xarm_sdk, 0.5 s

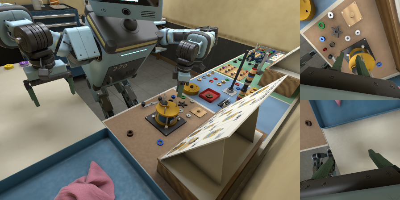R 295 -439 211, 0 0 -100, 0 -100 0, 110. L 485 44 137, 0 0 -100, 72 -70 0, 36. Base. Camera 862 -513 577, -57 55 -61, 66 75 6
right.set_servo_cartesian([294.6, -438.8, 210.8, -180.0, -0.1, 0.0])
right.set_gripper_position(850)
left.set_servo_cartesian([485.4, 44.1, 137.0, 179.9, 0.0, 45.9])
left.set_gripper_position(280)
base.move(0.0, 0.0, 0.0)

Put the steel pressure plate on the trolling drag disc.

right.set_servo_cartesian([294.6, -439.1, 210.7, -180.0, 0.0, 0.0])
left.set_servo_cartesian([493.8, 80.2, 37.5, 179.9, 0.1, 88.2])
base.move(0.0, 0.1, 0.0)
